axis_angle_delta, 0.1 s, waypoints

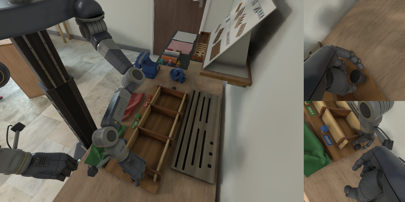R 393 -233 162, 4 4 -100, 67 74 5, 22, tips 15 21 124, 15 73 126, 6 43 74, -10 41 66, -22 39 59. L 573 -87 50, 0 0 -100, -99 -12 0, 9, tips -3 -30 124, 33 -64 125, 7 -45 69, -9 -41 62, -22 -40 56. Base. Camera 738 -192 720, -41 54 -74, 79 62 1

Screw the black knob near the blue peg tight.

right position: 0.0 0.0 0.0; rotation: 0.04 0.15 0.99 0.4; gripper: 2.3; thumb: 0.0 0.0 0.0; index: 0.0 0.0 0.0; middle: 0.0 0.0 0.0; ring: 0.0 0.0 0.0; little: 0.0 0.0 0.0
left position: -0.1 -0.1 0.1; rotation: 0.41 -0.90 -0.14 0.4; gripper: 2.1; thumb: 2.0 0.9 0.0; index: -1.8 -0.8 0.0; middle: 0.0 0.0 0.0; ring: 0.0 0.0 -0.1; little: 0.0 0.0 0.0
base: 0.0 0.1 0.0
